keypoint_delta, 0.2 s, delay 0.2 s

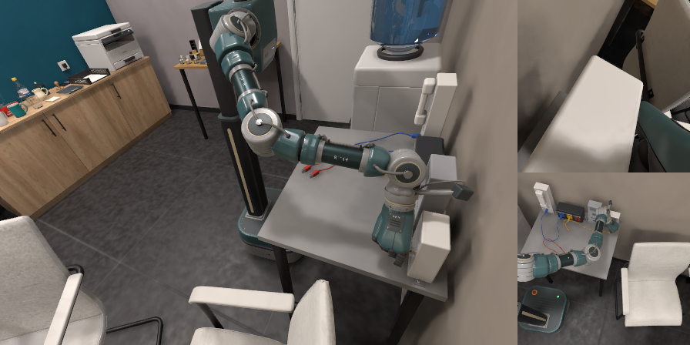R 247 597 344, 24 96 15, -52 25 -82, 0, tips 16 36 105, 19 56 107, 7 45 62, -10 43 56, -22 42 51. Base. Camera 624, -11 64 76, 99 17 0

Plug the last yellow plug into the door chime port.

R510499500513496493512497493t505522486i505478484m500500500r500500500l500500500 B500500499
